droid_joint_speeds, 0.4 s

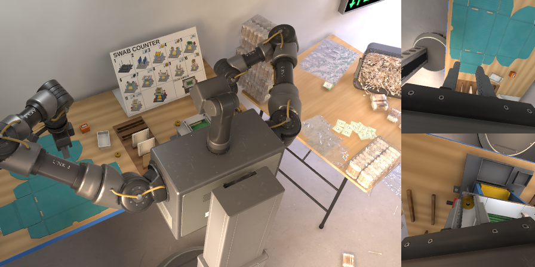R joints 103 39 -119 129 -67 -5 150, 405 -265 127, 0 0 -100, -45 90 0, 23. L joints 138 53 -126 127 -78 25 66, 410 369 311, 0 0 -100, 100 -3 0, 32. Torso joints 744. Base. Camera -602 486 1557, 54 -35 -77, -49 -87 5

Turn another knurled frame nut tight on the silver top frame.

[0.07, 0.00, -0.04, 0.03, 0.02, 0.03, -0.19, 0.70, 0.00, 0.00, 0.00, 0.01, 0.00, 0.00, 0.01, 0.71, 0.002, 0.000, 0.000, 0.000]
